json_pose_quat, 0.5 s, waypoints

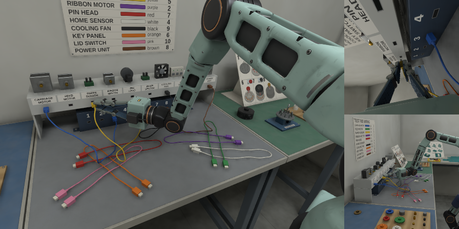R 741 26 922, 82 57 0, 0 0 -100, 11. Base. Camera 86 258 1263, 66 -58 -49, -63 -77 6
{"arm": {"position": [0.741, 0.026, 0.922], "rotation": [0.625, -0.627, 0.330, -0.327], "gripper": 0.011}, "base": [0.000, 0.000, 0.000]}

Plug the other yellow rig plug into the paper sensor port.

{"arm": {"position": [0.751, 0.023, 0.919], "gripper": 0.000}}
